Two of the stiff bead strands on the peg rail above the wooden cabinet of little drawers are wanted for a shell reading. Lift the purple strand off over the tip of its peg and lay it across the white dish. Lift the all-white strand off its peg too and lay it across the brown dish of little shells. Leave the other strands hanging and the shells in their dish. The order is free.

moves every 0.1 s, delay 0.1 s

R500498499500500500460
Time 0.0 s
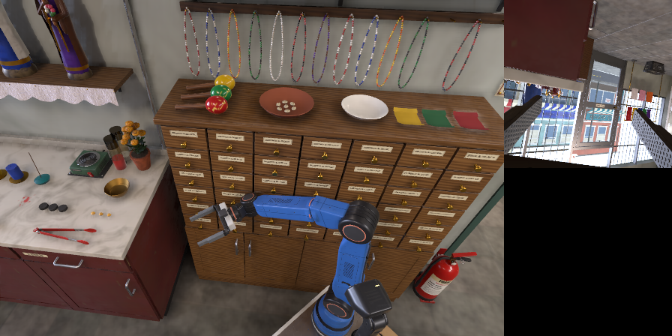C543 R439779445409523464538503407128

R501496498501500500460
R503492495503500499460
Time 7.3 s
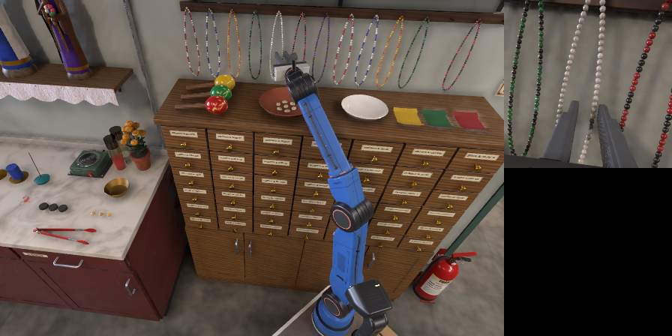C543 R534624560481498598598497519027

hold
hold
R500498498500500500473
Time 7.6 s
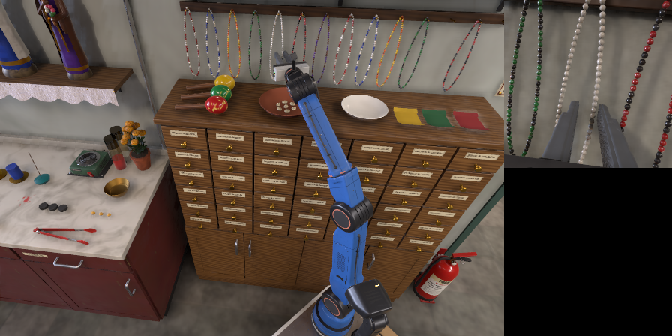C543 R534624560481498598598497519027

hold
hold
hold
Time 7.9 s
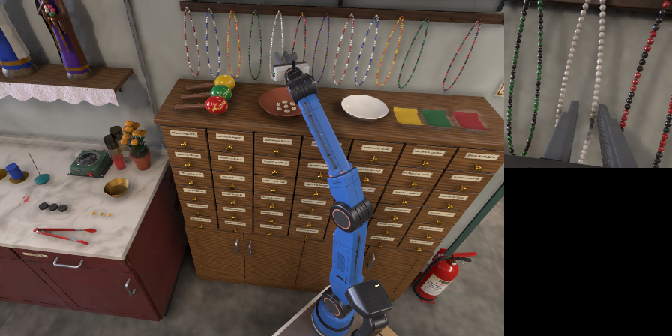C543 R534624560481498598598497519017

hold
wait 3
R500492497
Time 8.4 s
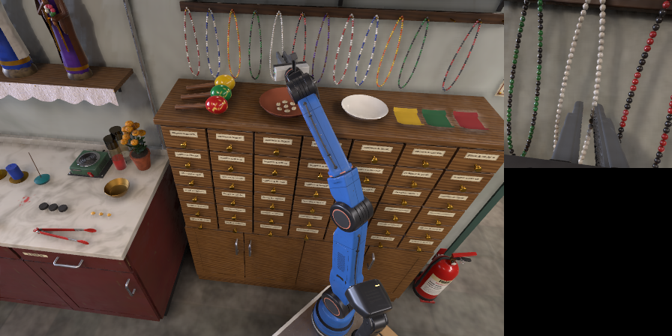C543 R534624560481498598598497519015

R500487496
R498489489
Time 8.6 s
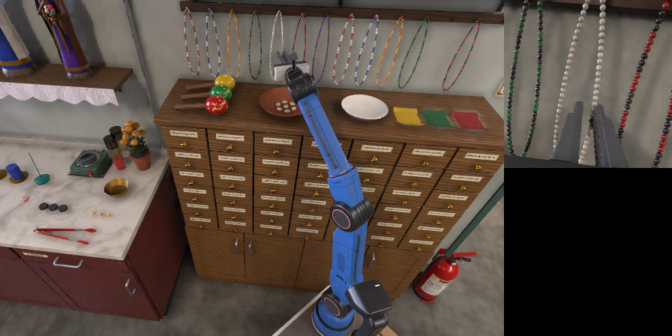C543 R535623559481498598598497519015

R497492481
R498493475500500501500
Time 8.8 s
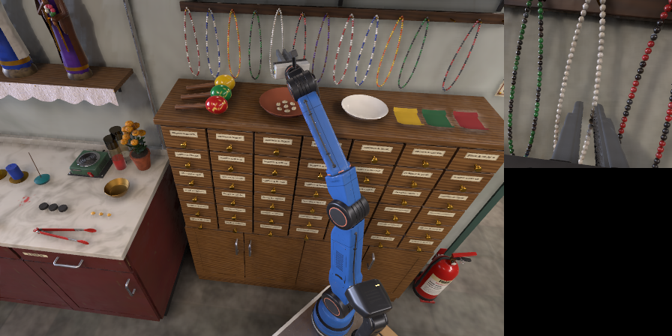C543 R534622558481498598598497519015

R498496477499500503500
R498494477497499507500
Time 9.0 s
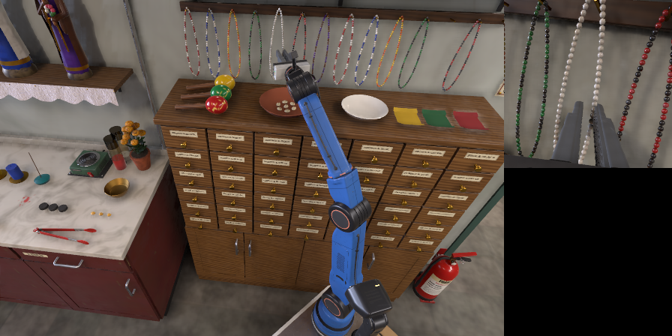C543 R534620553481498598598498519015

R499490475494498511500
R500489474492498515500
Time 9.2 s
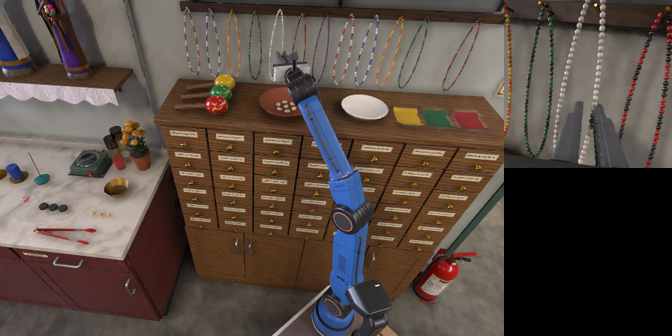C543 R533620549481499598598503519015

R502491474491498516500
R503495475490498516500
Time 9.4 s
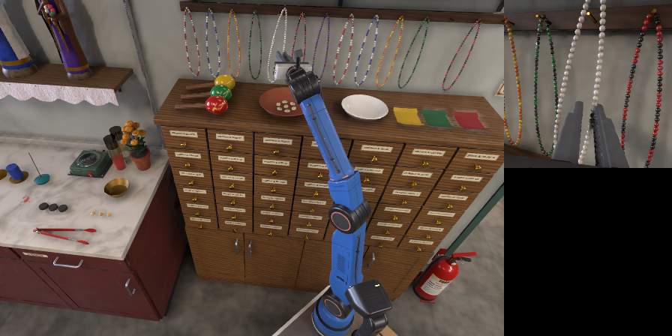C543 R533618543479503598597514520015

R504502478489498515500
R504507480488498515500
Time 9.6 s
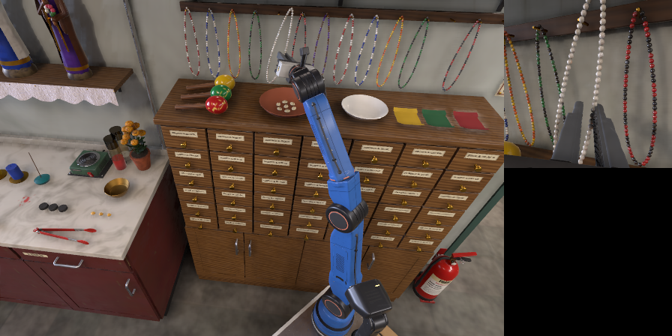C543 R534617538477507597594527520015

R505509480487498515500
R503512482486499514500
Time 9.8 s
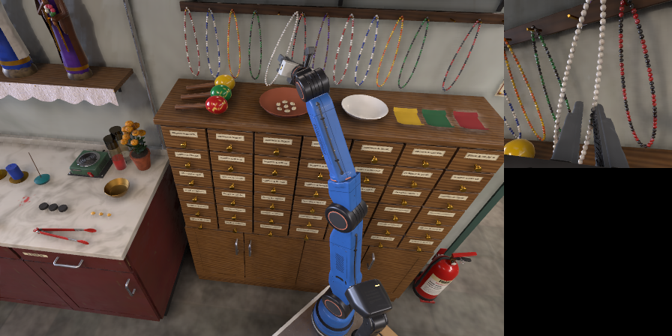C543 R535619534475513596590540518015

R503513482486499514500
R503514482486499513500
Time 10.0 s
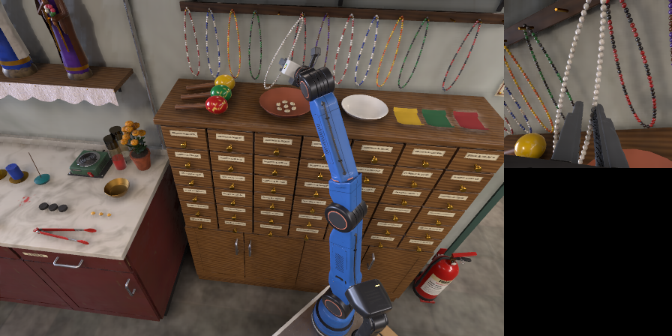C543 R535621530472519594585551515015

R504513481486498513500
R502514482485498513500
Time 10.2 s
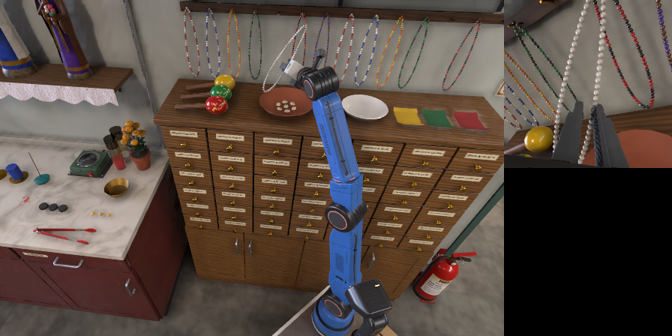C543 R536624527469526592579561510015

R503513482485499513500
R501514483485499512500
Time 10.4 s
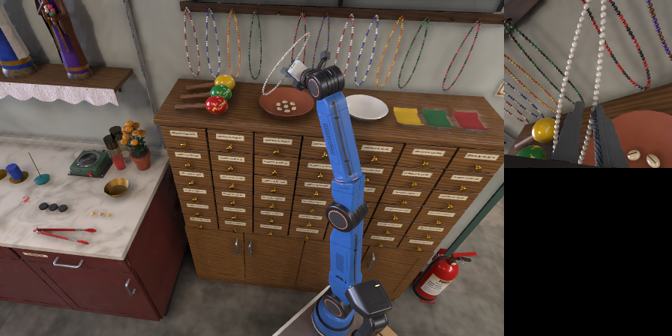C543 R536628523465532588572569504015

R502513482485499512500
R501514482485499512500
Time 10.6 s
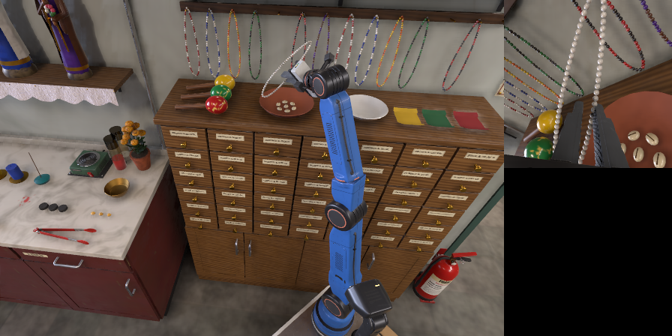C543 R537631520461538584566575496015

R501514482485500512500
R501514481484499512500
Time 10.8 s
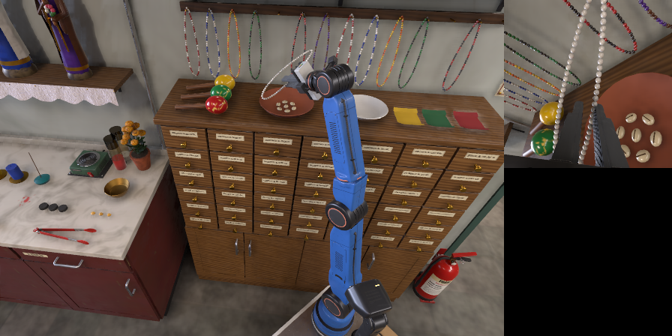C543 R537634516457544579558580487015

R499515484484499511500
R499514485486499509500
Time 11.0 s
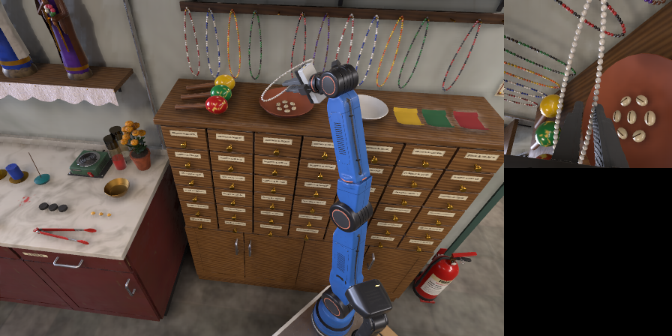C543 R537637512453548574551583478015

R500512486488500508500
R500508490491500506500
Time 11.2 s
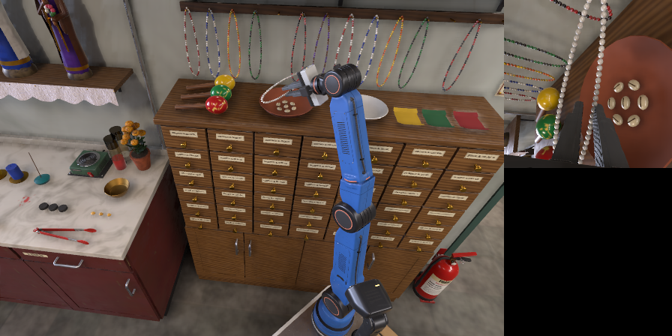C543 R537641510449552568545584469015

R499505494494500503500
hold
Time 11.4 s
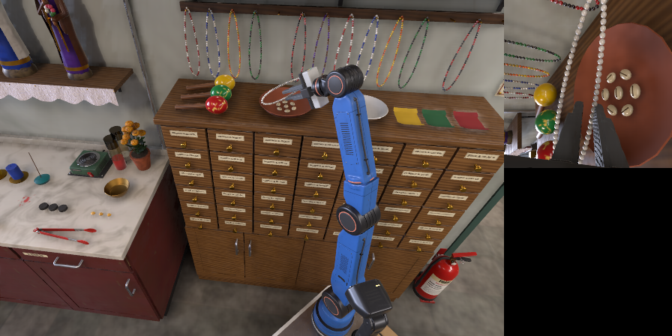C543 R537643508446555564541584463015

R500499498
hold
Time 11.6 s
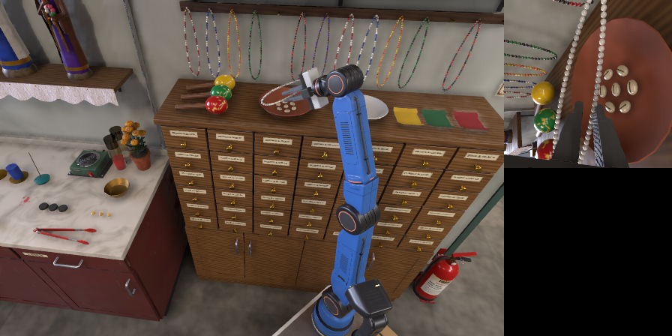C543 R536644507446556563540583461015

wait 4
R501498498
hold
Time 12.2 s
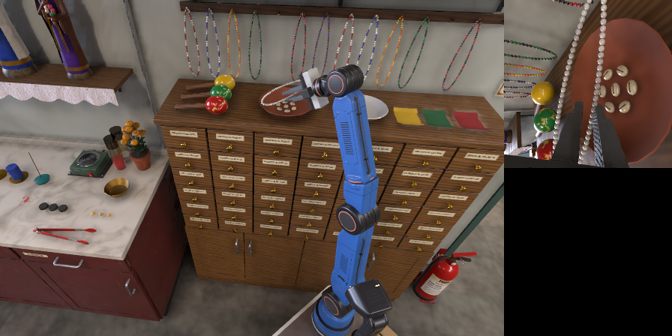C543 R537644507446556563540583461015

hold
hold
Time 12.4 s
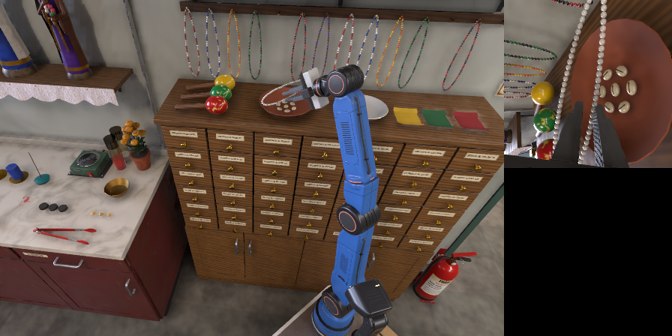C543 R537644507446556563540583461015

R500501499499500499509
R501505499498499498500
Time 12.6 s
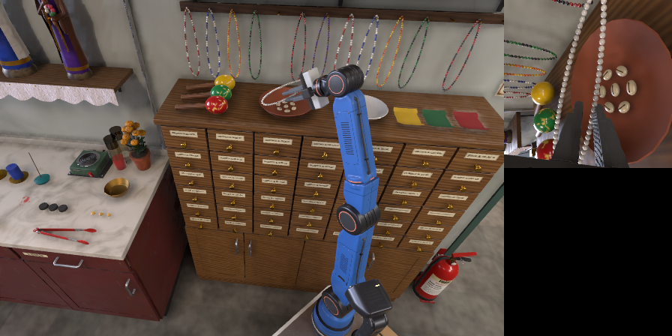C543 R537644507446556563540583461015

R501509499496499497500
R502510498496500496500
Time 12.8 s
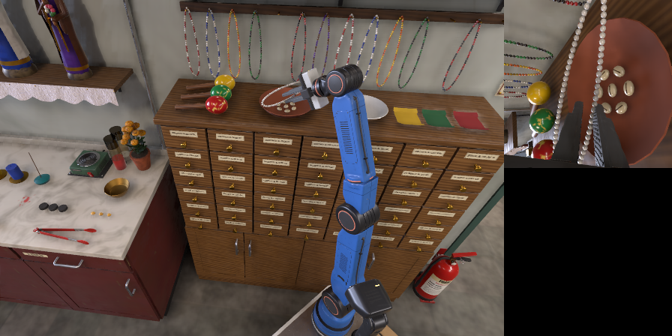C543 R537646507447558561542581459015

R501511499496500496500
R501508497497500497500
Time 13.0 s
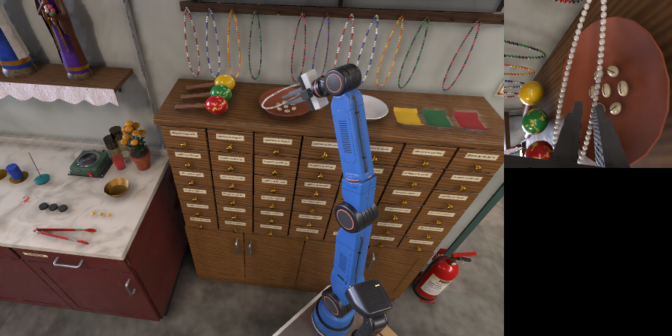C543 R537649508448562559544579457016

R500506498497500498500
R500504498498500498500
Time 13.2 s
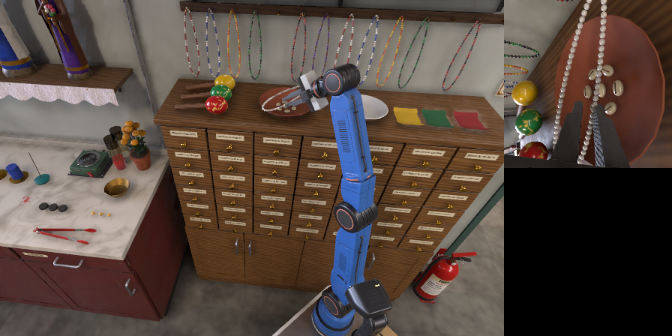C543 R538651507450564558546577455016

hold
hold
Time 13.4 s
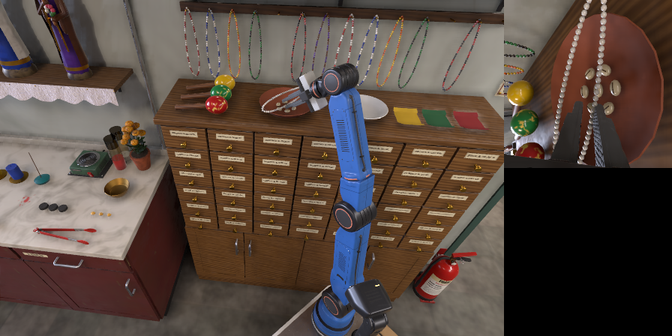C543 R538652507450566557547575454016

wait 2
R500498498500500500511
hold
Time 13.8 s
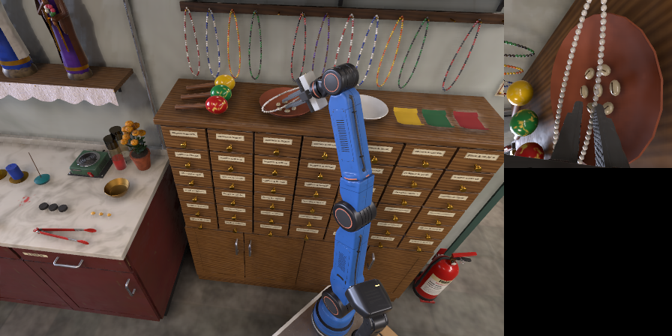C543 R538652507450566557547575454016

hold
hold
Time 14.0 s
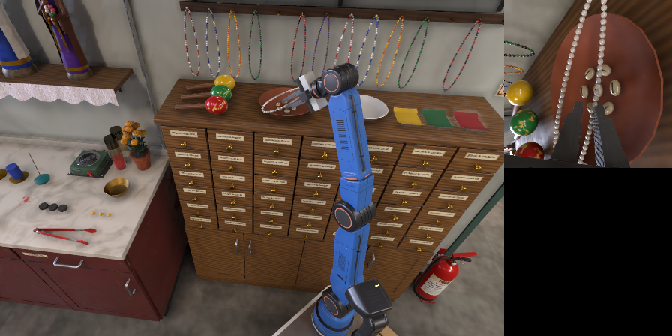C543 R538652507450566557547575454024

R501496497501500501500
R503494496502500502500
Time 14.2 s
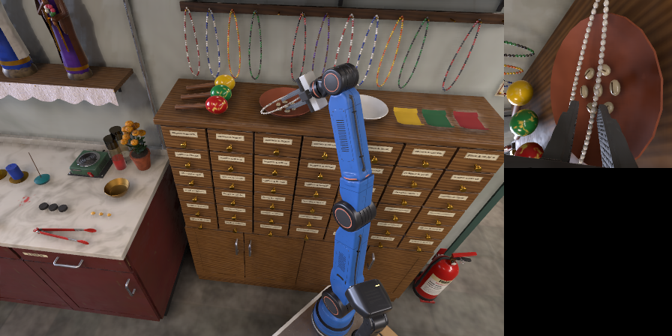C543 R538652507450566557547575454027

R506489491505500504500
R510485487507500506500
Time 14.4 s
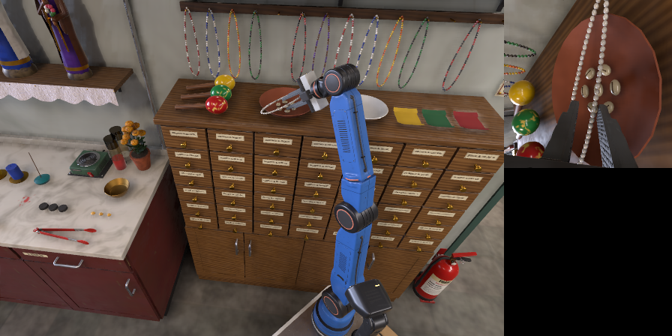C543 R538651507450564558546577455027

R514480483510499504500
R515481487511497498500
